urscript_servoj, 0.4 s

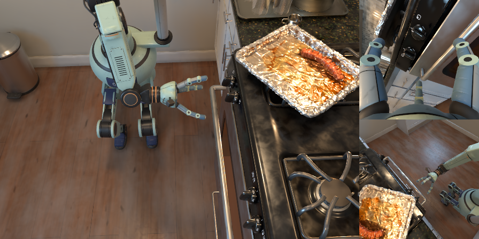R joints -15 20 123 101 78 22, 382 355 563, 0 100 -5, 0 -5 -100, 142, tips 0 -82 147, 71 41 147, -71 41 147. Torso joints 21. Camera 1168 268 1467, -60 0 -80, 3 100 -2
servoj([-0.2633, 0.3460, 2.1536, 1.7660, 1.3676, 0.3869])
rq_move(0)
set_thumb([0.000, -0.082, 0.147])
set_index([0.071, 0.041, 0.147])
set_middle([-0.071, 0.041, 0.147])
set_torso([0.021])

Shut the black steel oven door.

servoj([-0.1773, 0.3203, 2.1753, 1.6909, 1.4195, 0.3995])
set_thumb([0.000, -0.083, 0.147])
set_index([0.071, 0.040, 0.146])
set_middle([-0.071, 0.040, 0.147])
